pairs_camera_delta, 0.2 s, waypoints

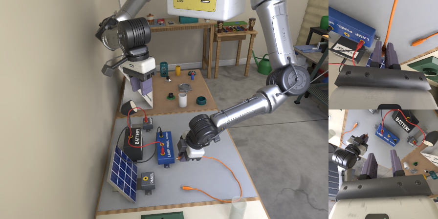R -72 -69 692, 6 82 57, -75 -34 57, 32. L 76 176 814, -28 66 70, 18 75 -63, 11. Base. Camera 697, -6 -82 -57

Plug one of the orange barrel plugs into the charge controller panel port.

R: position x=+0 y=+0 z=+0 | L: position x=-14 y=-22 z=+8 rotation rx=+11.4 ry=-12.0 rz=-6.9 grip=-11 | base forward=+0 left=+0 turn_left=+0.0
